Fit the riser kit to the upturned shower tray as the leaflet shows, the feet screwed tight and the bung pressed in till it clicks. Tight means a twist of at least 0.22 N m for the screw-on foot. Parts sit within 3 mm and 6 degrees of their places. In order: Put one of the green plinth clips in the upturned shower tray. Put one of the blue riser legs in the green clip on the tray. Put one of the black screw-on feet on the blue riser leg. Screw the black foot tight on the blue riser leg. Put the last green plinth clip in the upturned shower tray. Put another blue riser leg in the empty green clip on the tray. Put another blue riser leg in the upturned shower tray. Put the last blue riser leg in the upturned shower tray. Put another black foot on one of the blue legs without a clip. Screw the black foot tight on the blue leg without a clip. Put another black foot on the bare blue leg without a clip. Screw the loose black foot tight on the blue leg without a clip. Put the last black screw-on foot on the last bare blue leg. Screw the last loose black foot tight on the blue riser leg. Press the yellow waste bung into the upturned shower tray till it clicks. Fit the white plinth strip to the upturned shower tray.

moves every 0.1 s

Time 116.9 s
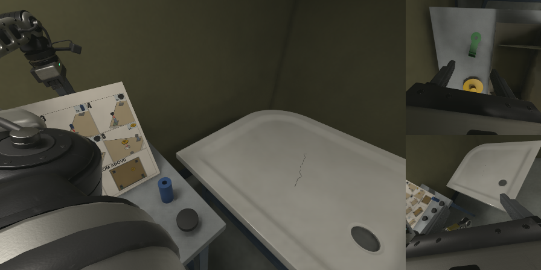C537 R593527221499558581596522485110e572532118 L396574381512599507547500412076e404525307 E550538

hold
hold
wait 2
Le501492500
Le503483500
Le504481500
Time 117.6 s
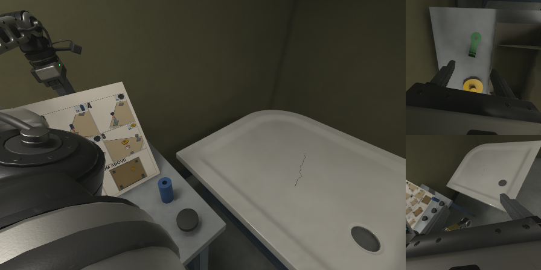C537 R593527221499558581596522485110e572532118 L396574381512599506547500412076e405522307 E550538

Le504484500
Le505484501
Le506483502
Le507483503
Le508484503
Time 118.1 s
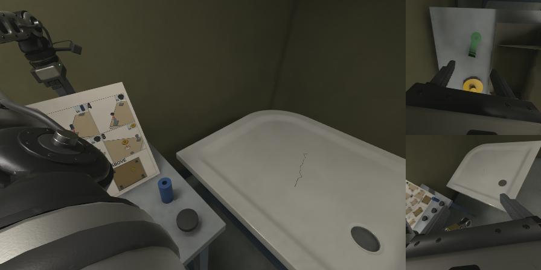C537 R593527221499558581596522485110e572532118 L396574381512599507547500412076e408513308 E550538

Le509485504
Le510486505
L500500500e511486506
Le511487506
Le511488505
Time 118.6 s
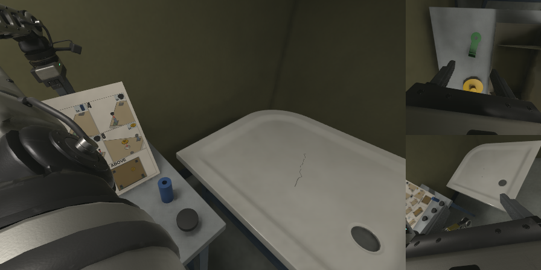C537 R593527221499558581596522485110e572532118 L396574381512599507547500412076e413505311 E550538

hold
hold
hold
L501524500500499500470
L503547499
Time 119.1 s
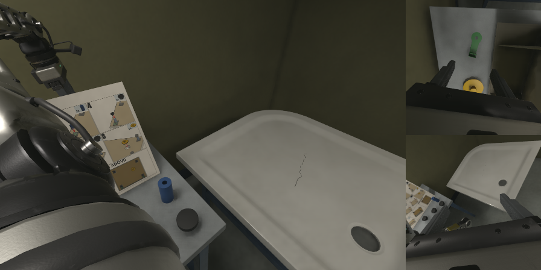C537 R593527221499558581596522485110e572532118 L396577381512599507548500412076e414505312 E550538

L504557499499499500500
L503551500500498500500
L502532499
hold
L499500500
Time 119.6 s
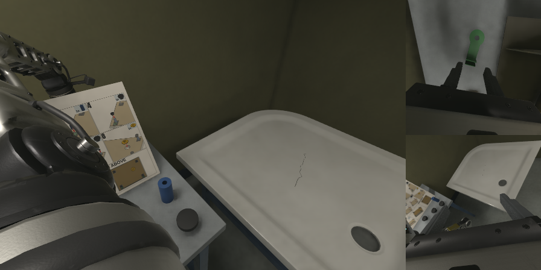C537 R593527221499558581596522485110e572532118 L398598381513599507550500413046e413513316 E550538

hold
hold
hold
hold
L498520501500503500500
L497539503500505500500
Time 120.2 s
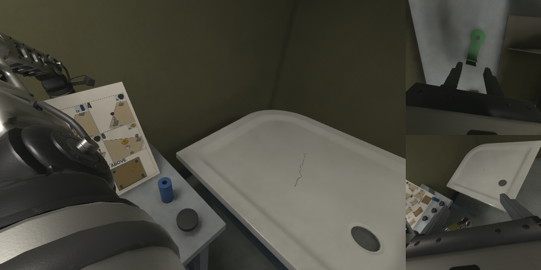C537 R593527221499558581596522485110e572532118 L397601381512599507548500412046e413515317 E550538

L500539503500504500500
L501525502
L501511500
L500504500
hold
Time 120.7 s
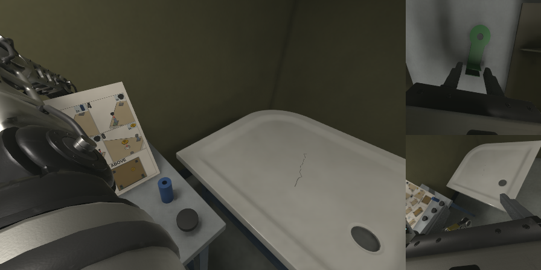C537 R593527221499558581596522485110e572532118 L397613382512599507545500411046e414523320 E550538

hold
L500499500500500500460
L500499500500500500460
L500500500500500500471
hold
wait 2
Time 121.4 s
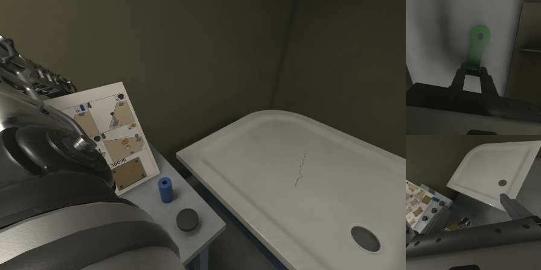C537 R593527221499558581596522485110e572532118 L397613382512599507545500411029e414523320 E550538

L500491500
L500480500
L500466500
L500456500
L500450500
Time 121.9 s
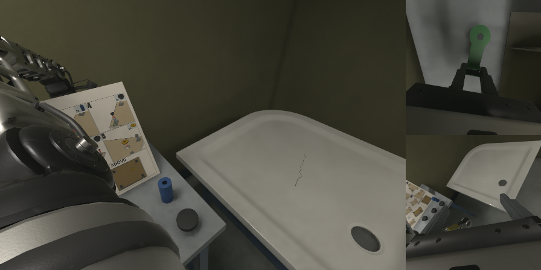C537 R593527221499558581596522485110e572532118 L397600382512599507545501411029e413515317 E550538

L500449500
L500448500
L500448500
L500448500
L500450500
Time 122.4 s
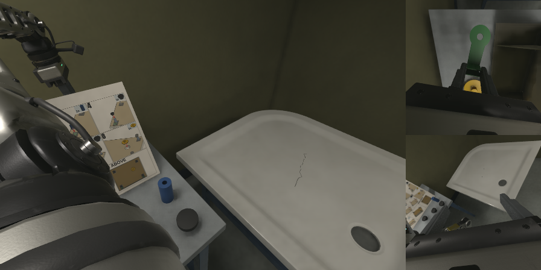C537 R593527221499558581596522485110e572532118 L397571382512599507545500411029e415503312 E550538

L500460500
L500473500
L500487500
L500496500
hold
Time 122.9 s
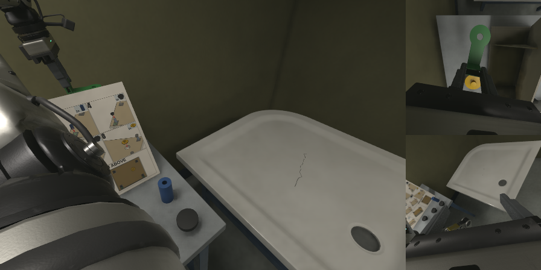C537 R593527221499558581596522485110e572532118 L397558382512599507545500411029e416500311 E550538

hold
B499500500
B497500500
B492500500
B485500500
B479500500
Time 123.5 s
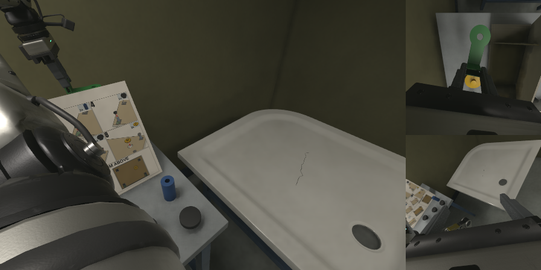C537 R593527221499558581596522485110e572532118 L397558382512599506545500411029e416500311 E550538

B473500500
B467500501
B462500501
B457500501
B453500500
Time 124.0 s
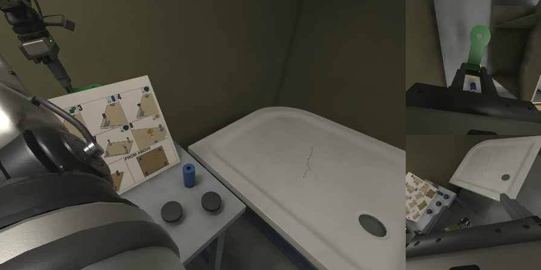C537 R593527221499558581596522485110e572532118 L397558382512599506545500411029e416500311 E550538

B448500500
B444500501
B440500501
B437500501
B434500501
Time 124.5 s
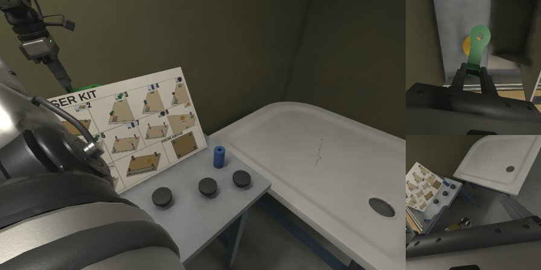C537 R593527221499558581596522485110e572532118 L397558382512599506545500411029e416500311 E550538

B431500501
B429500500
B428500500
B427500501
B427500501
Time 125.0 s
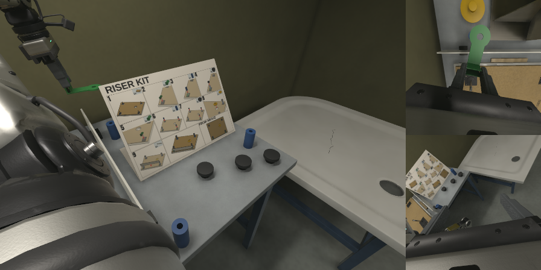C537 R593527221499558581596522485110e572532118 L397558382512599507545500411029e416500311 E550538

B427500501
B428500501
B429500501
B431500501
B433500501
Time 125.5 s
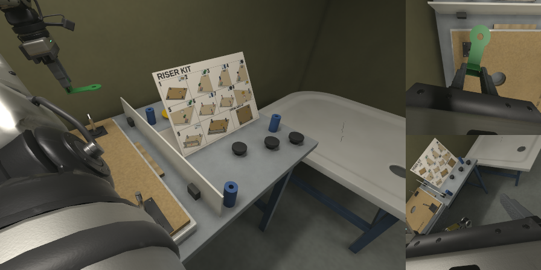C537 R593527221499558581596522485110e572532118 L397558382512599507545500411029e416500311 E550538

B435500501
B438500500
B442500500
B446500501
B450500501
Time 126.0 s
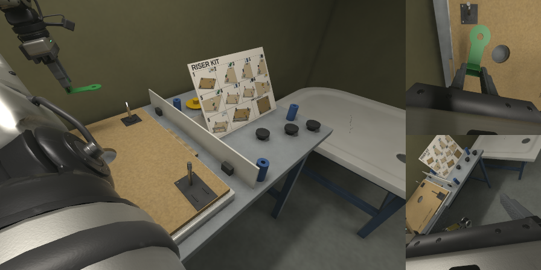C537 R593527221499558581596522485110e572532118 L397558382513599507545500411029e416500311 E550538

B455500501
B460500500
B465500500
B471500500
B477500501
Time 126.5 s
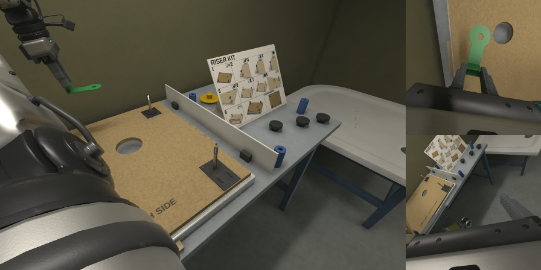C537 R593527221499558581596522485110e571532117 L397558382513599507545500411029e415500310 E550538

B483500500
B488500500
hold
hold
hold
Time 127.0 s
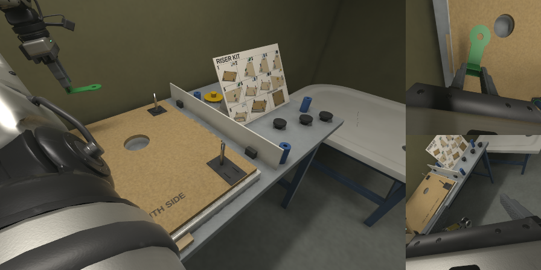C537 R593527221499558581596522485110e572532118 L397558382513599507545500411029e416500311 E550538

hold
hold
hold
Le493507497
Le488513495
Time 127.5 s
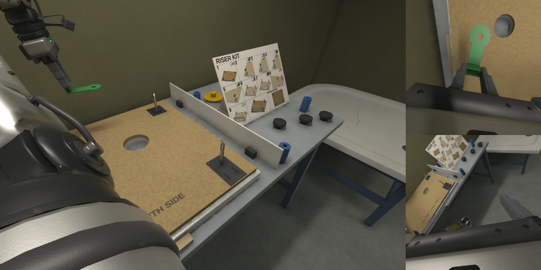C537 R593527221499558581596522485110e572532118 L397558382512599506545500411029e415501311 E550538

Le488515496
Le489516497
Le490517498
Le491517499
Le492518500
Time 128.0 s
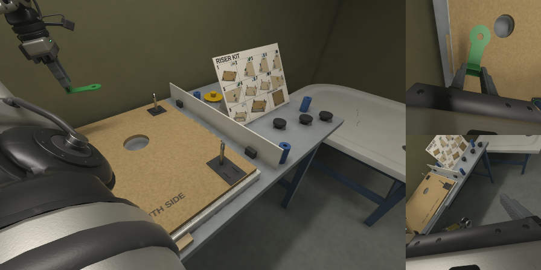C537 R593527221499558581596522485110e572532118 L397558382513599507545500411029e409510309 E550538

Le493519500
Le495518501
Le496519502
Le497520503
Le499516504
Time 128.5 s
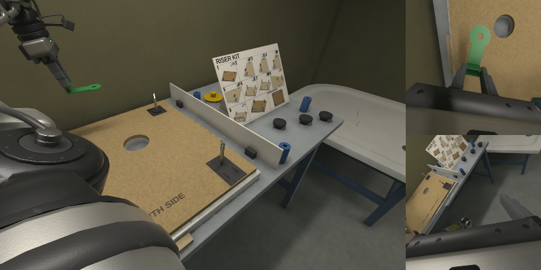C537 R593527221499558581596522485110e572532118 L397559382513599507545500411029e406520310 E550538

Le500516505
Le501519505
Le502518507
Le503516507
Le503513505
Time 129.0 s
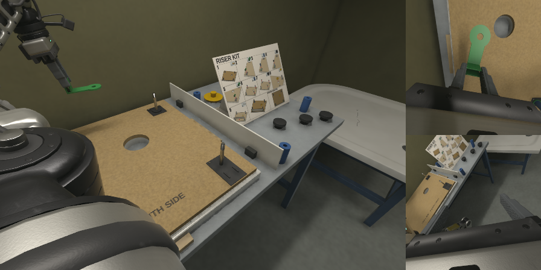C537 R593527221499558581596522485110e572532118 L397558382513599507545500411029e407529313 E550538

L500500500
hold
hold
L510500499500497500500
L522500497500493500500e492498488
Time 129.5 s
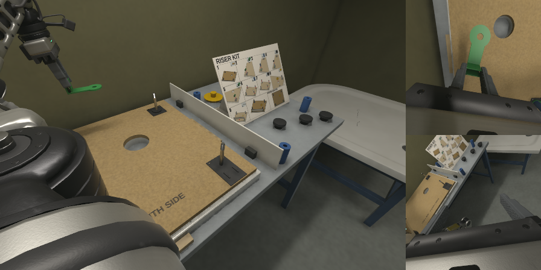C537 R593527221499558581596522485110e572532118 L399559382512599507547500412029e407531313 E550538

L536499494500489500500e489493483
L547499492500485499500e489487480
L553500491500483499500e493484486
L554501491500483499500e497490493
L554500491500484499500
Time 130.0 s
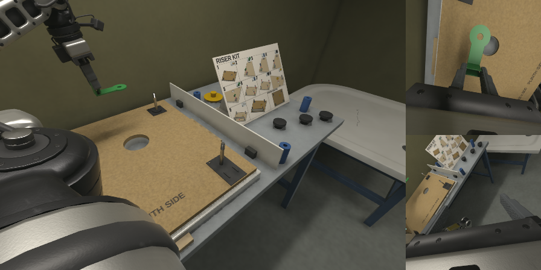C537 R593527221499558581596522485110e572532118 L423558378509599510569501427029e403525305 E550538

L554499491500483499500
L553500491500483499500
L552500491500483499500
L550500489500483499500
L548500487499483500500
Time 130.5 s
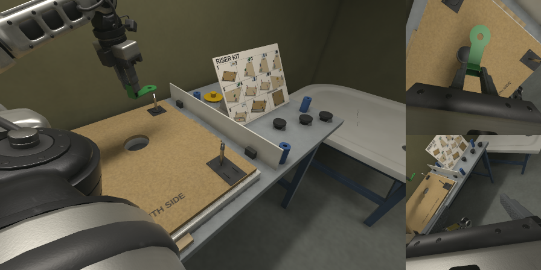C537 R593527221499558581596522485110e572532118 L449559374507599513586501450029e406525311 E550538

L545499485499483500500
L543500484500483499500
L540500481500482499500
L537500479500482500500
L535500477500482500500
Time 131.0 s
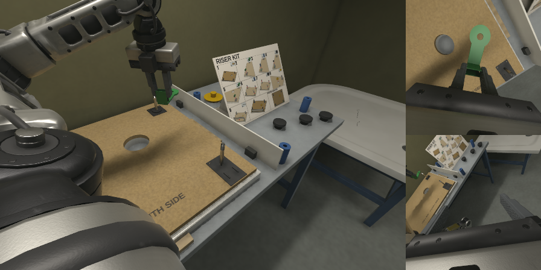C537 R593527221499558581596522485110e572532118 L475558364502599514599501483029e415529322 E550538

L533500475499482499500
L530500473499482500500
L527500471500482500500
L524500471500483500500
L521500472499484499500
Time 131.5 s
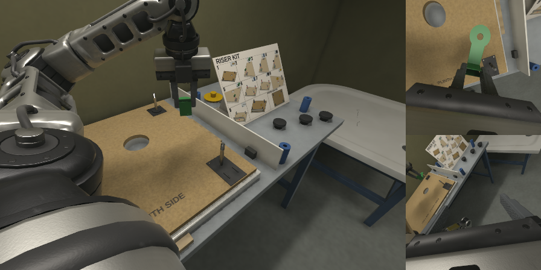C537 R593527221499558581596522485110e572532118 L491558349497599515599500516029e427534332 E550538

L520501471499484499500
L521501468499482500500
L521499466500481500500
L522500465500482500500e527484510
L521503467499483500500e526484509
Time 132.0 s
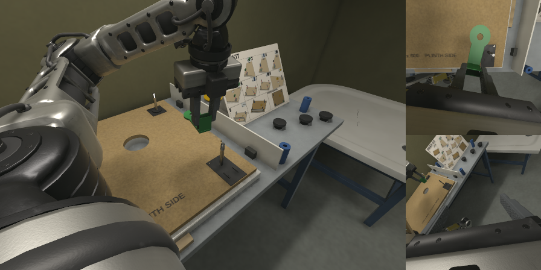C537 R593527221499558581596522485110e572532118 L502558331493599513588500547029e441530339 E550538

L518506469499483500500e525486507
L513518476499487500500e516495505
L506533485500493499500
L501537492500497499500
L499531496
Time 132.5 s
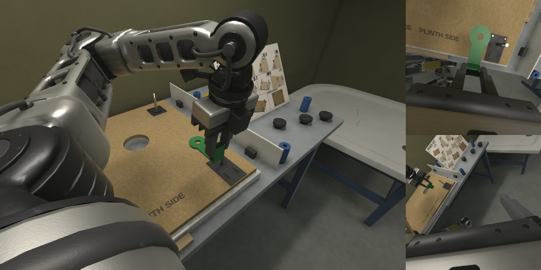C537 R593527221499558581596522485110e572532118 L508571320491599511577500563029e447529341 E550538

L499519498
L499507499
hold
hold
hold
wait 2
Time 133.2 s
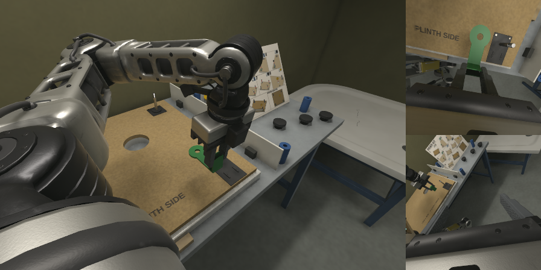C537 R593527221499558581596522485110e572532118 L508576320491599511577500563029e447531341 E550538

L501500501
hold
hold
L501500501
L508500507
L518501515
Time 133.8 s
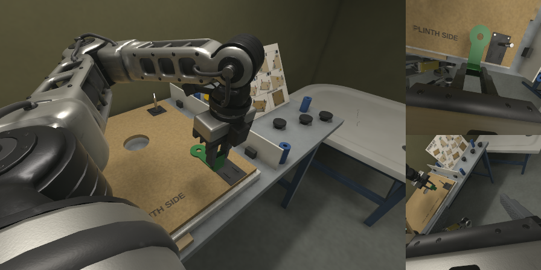C537 R593527221499558581596522485110e572532118 L509576321491599511577500563029e448531341 E550538

L530501524499500500500
L536502530
L531506526
L521509518e514500502
L511510509
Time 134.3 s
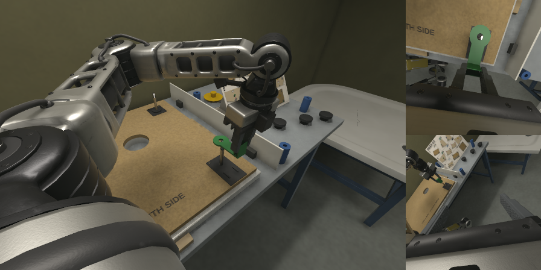C537 R593527221499558581596522485110e572532118 L524578334491599510577501563029e459532344 E550538

L504510503
L500509500
L499505500
L500503500
hold
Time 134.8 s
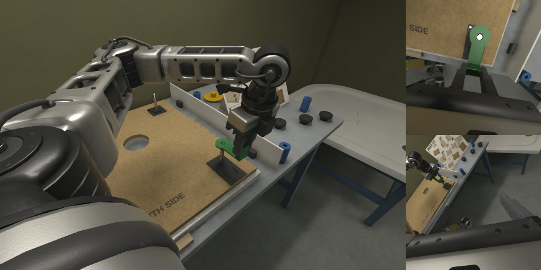C537 R593527221499558581596522485110e572532118 L525582335491599510577500563029e460533344 E550538

hold
hold
L500505500
L500511500
L500519500
